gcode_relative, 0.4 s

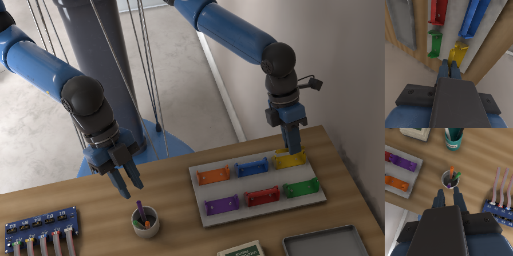R 455 -51 113, 51 14 -85, 37 -92 7, 24. L 477 342 72, 49 8 -87, -87 10 -48, 9. Camera 849 -59 833, -55 21 -81, 37 93 -1

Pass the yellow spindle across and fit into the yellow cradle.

T2 G91 G1 X0.0 Y1.0 Z-9.3 A0.6 B-0.2 C-0.2 S0.0
